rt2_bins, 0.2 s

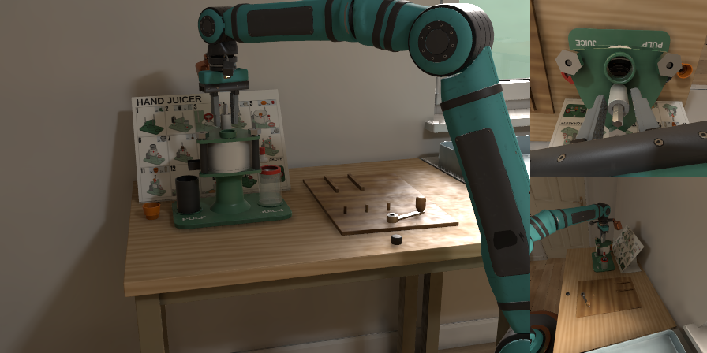R 678 438 238, 0 0 -100, -17 99 0, 35. Camera -672 712 505, 92 -25 -29, -27 -96 -3

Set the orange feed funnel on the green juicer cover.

0 128 128 137 128 128 128 175
